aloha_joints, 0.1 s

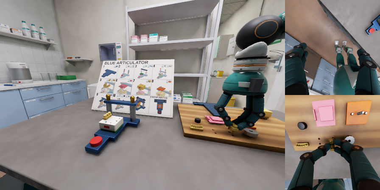R joints 70 108 -72 130 -85 68 -11, 316 -394 58, 0 0 -100, -64 -77 0, 6, tips 0 -13 145, 12 10 147, -12 11 147. L joints 104 78 -66 115 -69 98 -27, 398 227 232, 0 0 -100, 0 -100 0, 126, tips 0 75 145, 12 -74 147, -12 -74 147. Torso joints 468. Base. Head -24 14. Camera 193 -38 207, 88 -39 -25, -41 -91 0
[1.814, 1.364, -1.157, 2.010, -1.204, 1.706, -0.473, 1.00, 0.000, 0.075, 0.145, 0.012, -0.074, 0.147, -0.012, -0.074, 0.147, 1.217, 1.890, -1.253, 2.266, -1.488, 1.187, -0.190, 0.05, 0.000, -0.013, 0.145, 0.012, 0.010, 0.147, -0.012, 0.011, 0.147, 0.468, 0.000, 0.000, 0.000, -0.419, 0.250]

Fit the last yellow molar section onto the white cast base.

[1.813, 1.362, -1.158, 2.007, -1.206, 1.706, -0.475, 1.00, 0.000, 0.075, 0.145, 0.012, -0.074, 0.147, -0.012, -0.074, 0.147, 1.274, 1.799, -1.194, 2.259, -1.465, 1.288, -0.098, 0.00, 0.000, -0.007, 0.143, 0.012, 0.004, 0.145, -0.012, 0.006, 0.145, 0.468, 0.000, 0.000, 0.000, -0.420, 0.250]
